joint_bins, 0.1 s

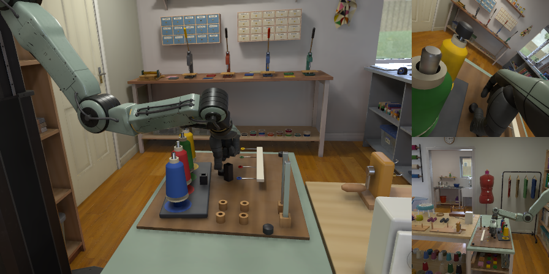R joints 0 27 74 41 -98 -82, 624 137 901, 0 5 -100, 1 100 5, 17, tips 22 31 129, 23 82 130, 8 53 90, -13 48 79. Torso joints 722. Camera 846 -699 1282, -30 90 -31, 95 30 -4

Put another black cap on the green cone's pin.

128 128 127 128 129 127 39 128 128 128 128 128 128 128 128 128 128 128 128 128
